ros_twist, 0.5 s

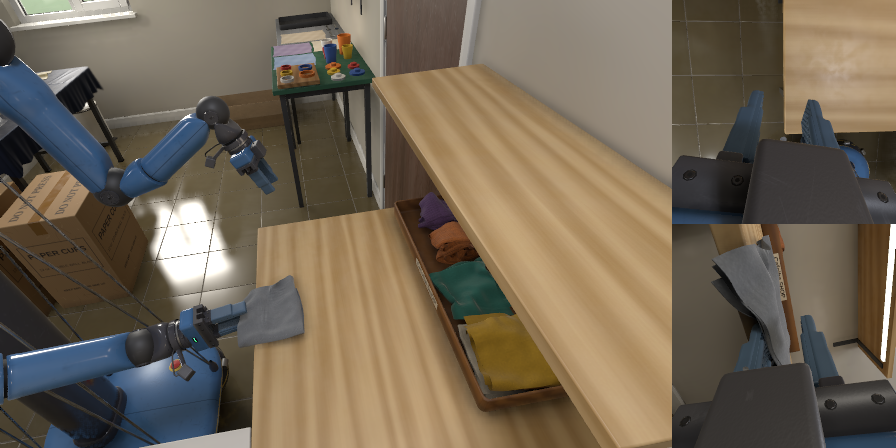R 462 -92 14, 99 14 7, -7 -1 100, 32. L 545 227 135, 42 -7 -91, -18 -98 0, 39. Base. Camera 645 -606 668, 6 76 -65, 99 -14 -8

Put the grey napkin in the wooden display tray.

right_twist: {linear: {x: 0.003, y: 0.000, z: -0.025}, angular: {x: 0.00, y: 0.00, z: 0.00}}
right_gripper: {position: 0.000}
left_twist: {linear: {x: 0.000, y: 0.000, z: 0.000}, angular: {x: 0.00, y: 0.00, z: 0.00}}
left_gripper: {position: 0.039}
cmd_vel: {linear: {x: 0.000, y: 0.000}, angular: {z: 0.000}}
